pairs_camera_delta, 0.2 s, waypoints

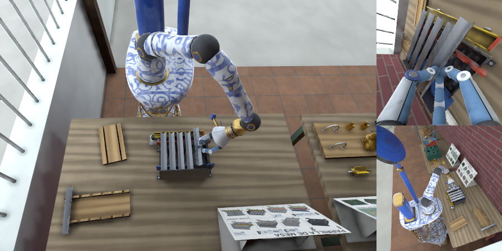R 53 92 1051, -75 42 52, 66 39 64, 0, tips 0 -8 146, 5 4 145, -5 4 146. Base. Camera 1114, 6 -48 -87

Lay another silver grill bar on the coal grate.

position x=-1 y=+4 z=+2 grip=+24 thumb thumb_x=+0 thumb_y=+21 thumb_z=-13 index index_x=-25 index_y=-15 index_z=-22 middle middle_x=+26 middle_y=-16 middle_z=-22 | base forward=+0 left=+0 turn_left=+0.0
